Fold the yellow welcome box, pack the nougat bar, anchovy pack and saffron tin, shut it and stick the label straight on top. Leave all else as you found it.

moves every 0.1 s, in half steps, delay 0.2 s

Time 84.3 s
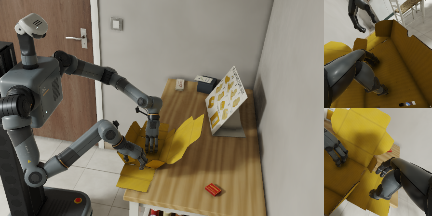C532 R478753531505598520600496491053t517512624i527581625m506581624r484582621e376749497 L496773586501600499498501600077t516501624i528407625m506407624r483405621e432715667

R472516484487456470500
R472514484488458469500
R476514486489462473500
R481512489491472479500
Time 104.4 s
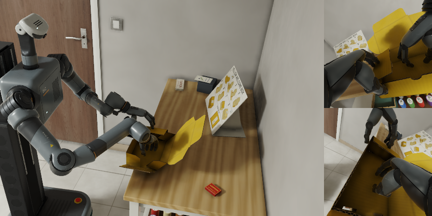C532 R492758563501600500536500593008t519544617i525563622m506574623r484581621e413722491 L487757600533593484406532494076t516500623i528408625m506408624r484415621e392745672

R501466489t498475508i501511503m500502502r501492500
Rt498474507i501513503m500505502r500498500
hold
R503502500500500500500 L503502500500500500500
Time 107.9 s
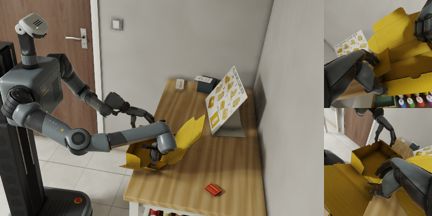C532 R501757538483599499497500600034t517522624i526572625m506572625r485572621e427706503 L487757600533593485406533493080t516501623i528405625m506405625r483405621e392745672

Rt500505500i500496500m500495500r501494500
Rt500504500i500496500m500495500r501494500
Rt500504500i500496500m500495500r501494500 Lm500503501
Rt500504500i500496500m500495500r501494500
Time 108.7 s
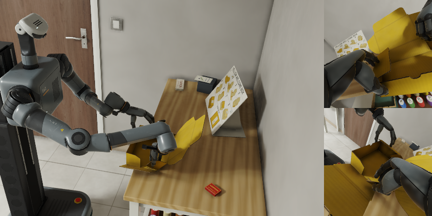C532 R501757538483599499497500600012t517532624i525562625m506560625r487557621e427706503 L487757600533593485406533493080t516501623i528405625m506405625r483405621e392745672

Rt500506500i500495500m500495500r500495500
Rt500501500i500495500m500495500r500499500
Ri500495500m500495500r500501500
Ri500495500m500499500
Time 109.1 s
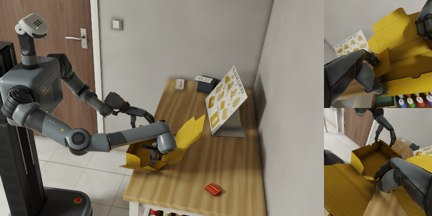C532 R502756538483599499497500600004t517535624i524556625m506554625r487554622e428706503 L487757600533593484406533493080t516501623i528405625m506405625r483405621e392745672

Rt500509498i500497499m500498499r500498499 L500520500502500509500m500504500
Rt502522492i499492496m500495497r500497499 Li499507501
Rt504532486i499487493m500491495r500495498
Rt504532485i499485492m500489494r500495498
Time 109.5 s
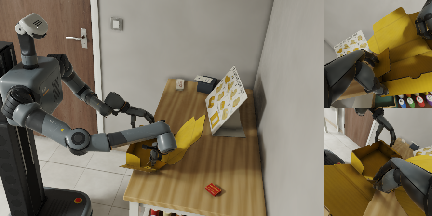C532 R501756538483599499497500600000t517537624i524553624m506554625r487555621e427706503 L487757600533593485406532493080t516501623i528405625m506405625r483405621e392745672

Rr500494498
hold
Rm500489494
hold
R502502499496504498500
R498502504491510495500
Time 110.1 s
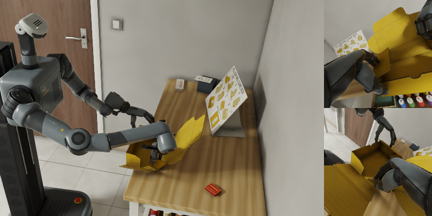C532 R501757539483599500497500600000t516539623i524552623m506554625r487554621e427706503 L487757600533593485406532493080t516501623i528405625m506405625r483405621e392745672

R495502509487516490500
R491504515483522485500 Li499507501
R490504516482524484500 L497518500
R488504517482524484500
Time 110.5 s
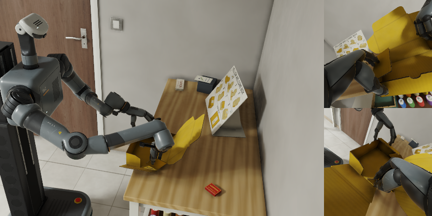C532 R501757540488599494505507600000t516539623i524552623m506554625r487554621e423711495 L487757600533593485406532494079t516501623i528406625m506405624r483405621e392745672

R488504517482524481500t506530485r501493497
R488506517484522480500 L500516503i500504500m500505501
R488508517487520477500e475510471 Li500503500
R488510517487520474500
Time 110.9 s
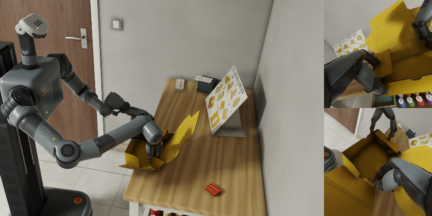C532 R498758544499598481524518595000t516539623i524552623m506554625r487554621e416714489 L487757600532593485405532494079t516502623i528408625m506405624r483405621e392745672

R487510516488518471500 Li500502500
R484512512489512470500
R483514508491508472500 Li500501500
R482516506492504471500 Lt501499500
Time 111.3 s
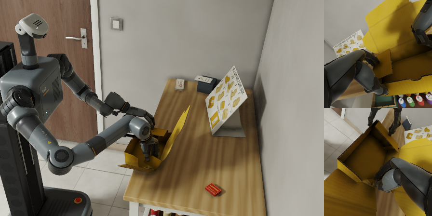C532 R495760547514595471541521589000t517539623i524553623m506554625r487553621e410718484 L487757600532593485405532494079t516502623i528408625m506404624r483405621e392745672

R485514504493500472500 L502518499502500509500i500501500m500506501
R488510504495500478500 L509522495506500511500i500500501
R495506504497500487500 L515524493510500513500t501499501
L517526492511500514500t501498501i500499500
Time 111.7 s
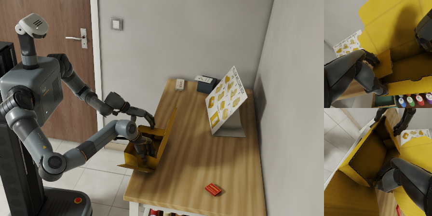C532 R492763548534588466547516587000t517540623i524553624m506553625r487552621e404723481 L487757599531594487405531495080t516502623i528408625m506405624r483405621e394745671

R502504499499500498500t505528486m500489494 L514528492508500514500i500499499m500505502
L508528494t502496501
Lt502495501i500498500m500503503
hold
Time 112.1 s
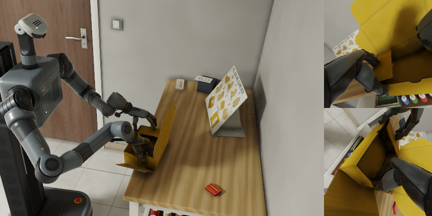C532 R491763548536586465548515587000t517540623i524554624m506553625r487551620e403723480 L489757599529596493404529496081t516504623i528407625m506407623r483405621e399744669

Lt503494501m500502503
Rt502515494i499491496m500494497r500498499
Rt499500500i500499500m500499500r500500501 Lt503494501
Rt500499500i500501500m500501500r500501500 Lm500502503
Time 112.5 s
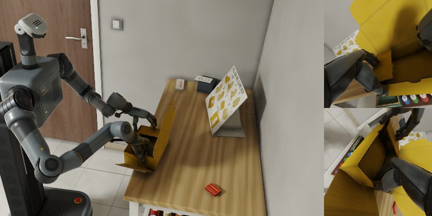C532 R491763548536586465548515587000t517539623i524554624m506553625r487551621e403723480 L489757599529595493404529496080t516502624i528405625m506406624r483405621e398744669

Rt500499500i500502500m500502500r500502500 Lm500501503
Rt501499500i500503500m500503500r500503499
Ri500503500m500503500r500503500 Lt503495500
Rt500492500i501509501m500510500r499508500
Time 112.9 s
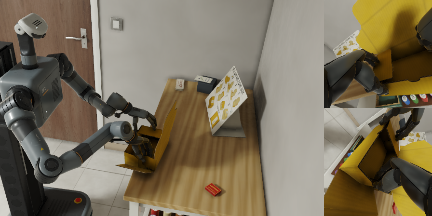C532 R491763548536586465548515587003t517536624i524556624m506556625r487554620e403723480 L489757598529595493404529496079t518500624i528405625m506404625r483405621e399744669

R506504501t500485499i501514500m500513499r499513500 L504528502t501497500
Rt500483499m500513500 Lt501498500m500504501
Rt500492500i501507500r499511500 Lm500505501
hold
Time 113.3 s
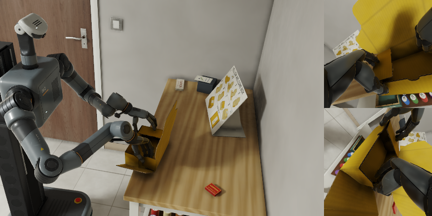C532 R491763548536586465548515586028t517523623i525568624m506568624r486565620e403723480 L489757598529595493404529496079t518500624i528405625m506403625r483405621e398744669

Lt500499501
Rt500502500
Lm500506502
R504490499 Lt500499500m500506501
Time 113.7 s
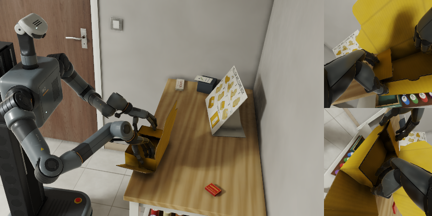C532 R491763548536586465548515586034t517521624i526571624m506571625r485571621e403723480 L489757598529595493404529496079t518500624i528405625m506404625r483405621e399744669

R504464499t499502500
R505442496501500502500t499501500
R504434492502498503500 Lt499499500m500507502
R499438476512494509500
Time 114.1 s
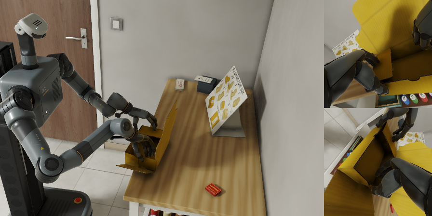C532 R491755547536586465548515587032t517522624i526571624m506571625r485571621e404721479 L490757598529595493404529496080t518501624i528405625m506404624r483405621e399744669

R490448452525488519500
R484456434535482526500 Lm500508502
R482464425541480529500
R482468422542482531500
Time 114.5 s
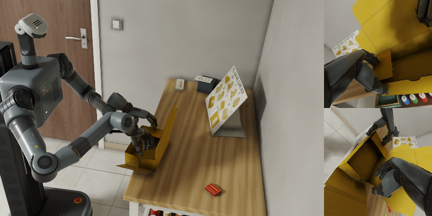C532 R488743539528594483538505592032t516522624i526571624m506571625r485571621e399713471 L490757598529595493404529496080t517501624i528405625m506404624r483405621e399744669

R481470421543482529500 Lt500500499
R478480418543484522500
R472496410540492512500 Lm500509502
R467514404534500504500 Lt500499501
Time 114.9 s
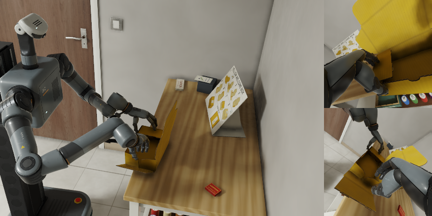C532 R482736524511598516526481595032t516522624i526571624m506571625r485571621e391710464 L490757598529595493404529496080t517501623i528405625m506404624r483405621e399744669

R466528402530506499500 Lt500499501
R473546417526506497500 L503528500m500509501
R483568442522506495500
R492582471518504496500 L502528503
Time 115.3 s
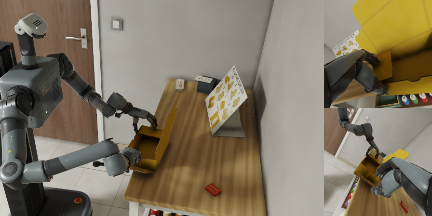C532 R474739505513591538527460587032t516522624i526571624m506571625r485571621e378714461 L490757598529595493404529496080t516502624i528405625m506404625r483405621e399744669

R498588491513500497500
R501582502510500500500 L501528502
R504568505507500499500 Lt501498500
R504546505
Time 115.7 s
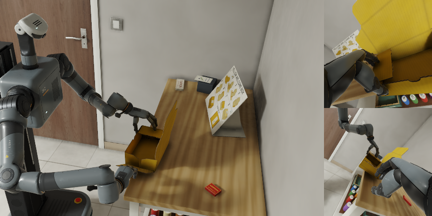C532 R473758502516586549527448581032t516522624i526571624m506571625r485571621e375723466 L490757598529595493404529496081t516502624i528405625m506405624r483405621e399744669

R504522502
R503506500500500500500
Lt501498501
hold
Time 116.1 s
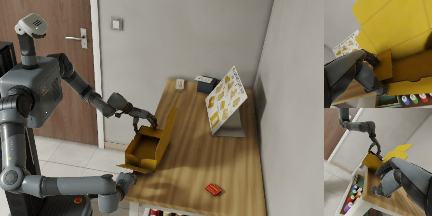C532 R473762503517585550526447581032t516522624i526571624m506571625r485571621e376726468 L490757598529595493404529496081t517502623i528405625m506405624r483405621e399744669

R507508509506500501500 Lt501497501
R513520526515502496500e507518515
R517520540516502495500e508522519
R520506548e507516515
R521492552498502501500e508504507
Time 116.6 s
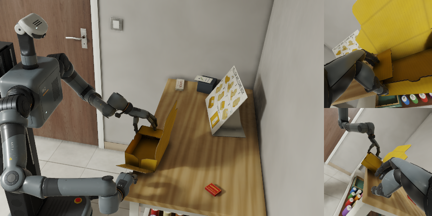C532 R475764508519580557525440576032t516522624i526571624m506571625r485571621e377729470 L490757598529595493404529496080t517502624i528405625m506405624r483405621e399744669

R521482552492502503500e509494498 Lm500510502
R518478549490500503500 Lt501497500
R516482543488500504500
R513488530491500502500
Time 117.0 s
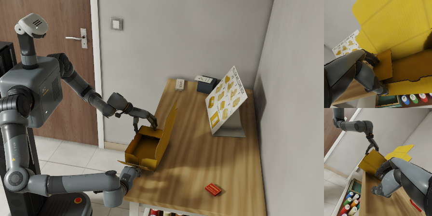C532 R478761519518583553527444578032t516522624i526571624m506571625r485571621e379729471 L490757598529595493404529496080t517501624i528405625m506404625r483405621e399744669

R510494513496500501500
Lm500510501
hold
R503504500
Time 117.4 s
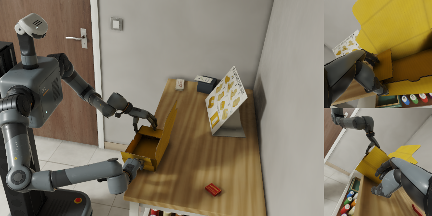C532 R479759522517585550527447580032t516522624i526571624m506571625r485571621e380728470 L490757598529595493404529496080t517501623i528405625m506405625r483405621e399744669

hold
hold
R506504501
hold
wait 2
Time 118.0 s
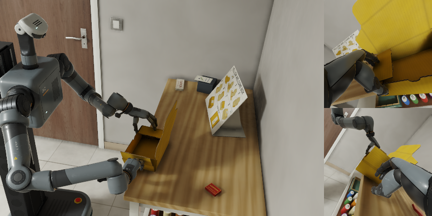C532 R479759522517585550527447580032t516522624i526571624m506571625r485571621e380728471 L490757598529595493404529496080t517502623i528405625m506405624r483405621e399744669

R508488517512500496500
R513472536524500491500
R516468543527500492500
R517470545524502491500
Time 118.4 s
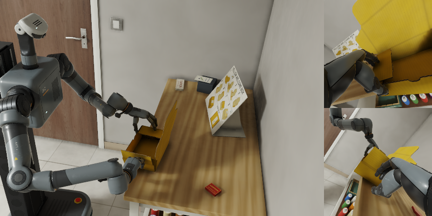C532 R480756526520580557525439575032t516522624i526571624m506571625r485571621e381730473 L490757598529595493404529496080t517502623i528405625m506405624r483405621e399744669

R520480551514504492500
R520492555501508492500m500501500e504510512
R520502555488510491500e503498500
R517510548479512493500e504488489
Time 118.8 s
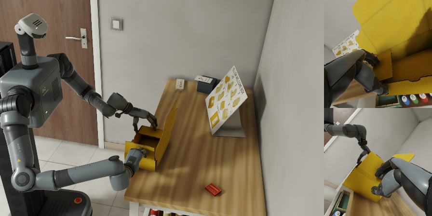C532 R484751539528573563523431569031t516522624i526570624m506571625r485571621e382734477 L490757598529595493404529496080t517502623i528405625m506405624r483405621e399744669

R514518537466508499500i500503501
R513524530452504507500i501506502 Lt501497501m500511502
R513528526449502512500i501507502
R509532521447502514500 Lm500511501
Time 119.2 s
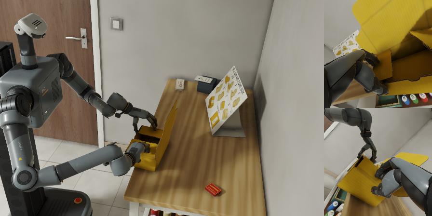C532 R486753544530585543527449581032t516522624i526569624m506572625r485571621e386728473 L490757598529595493404529496080t517501624i528405625m506404625r483405621e399744669

R507536512451502513500i500502500 Lm500511501
R505542506459502512500m500499500
R504546502467502510500i500499500
R506544501478500507500m500498500
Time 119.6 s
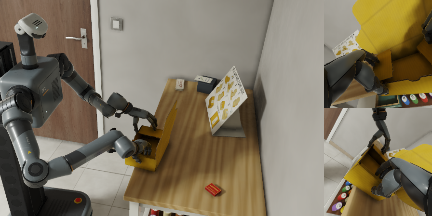C532 R487760547522597511531482593035t516522624i526575625m506573625r485572621e395721473 L490757598529595493404529496080t517501624i528405625m506405625r483405621e399744669

R504542499i500497500 L501528502
R504536499495500504500m500498500
R502524499i500497500m500498500 Lt500498500m500511501
Rm500498500
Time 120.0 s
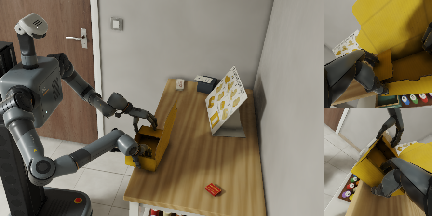C532 R487769546518598501532493594033t516522624i526573625m506572625r485572621e398722475 L490757598529595493404529496079t517501624i528405625m506405625r483405621e399744669

Ri500498499
hold
Rt501503500i500498499r500498500 Lm500511501
R504502499502500499500t501505500i500499500r500496500
R503500498503500498500i500501500
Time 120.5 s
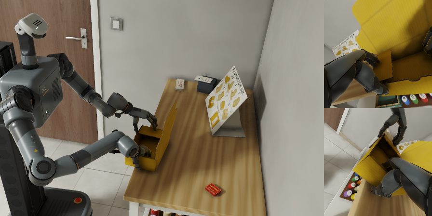C532 R487769546518598501532493594032t516523624i526571624m506571625r485571621e398722476 L490757598529595493404529496080t517501624i528405625m506405625r483405621e399744669

R503500495504500499500t500504500r500501500
R503500495504500499500t500504500r500501500
R503500498504500499500
R502500499504500499500t500504500 L500528503
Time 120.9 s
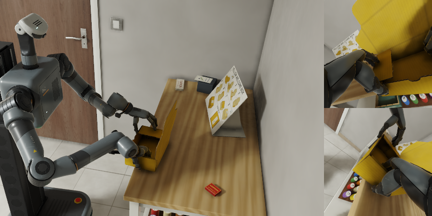C532 R487769546520598504532490594027t517528624i526572624m506572625r485571621e397722475 L490757598529595493404529496080t517501624i528405625m506405624r483405621e399744669

R503502498504500499500t500504500m500499499
R502502496504500499500
R503500498t500506498i500496500m500496499r500499500
Rt502518493i499489498m500492498r500497499 Lt500498500
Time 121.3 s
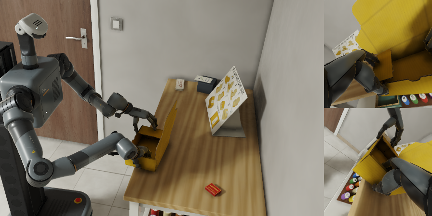C532 R487769545521598507532487594024t517532624i526572624m506572625r485572621e396722474 L490757598529595493404529496080t517501624i528405625m506405624r483405621e399744669

Rt504530486i499482495m500488496r500494499
Rt504532485i499481494m500487496r500494498
R503502500r500494499 Lt499498500
Rt504530485r500495499
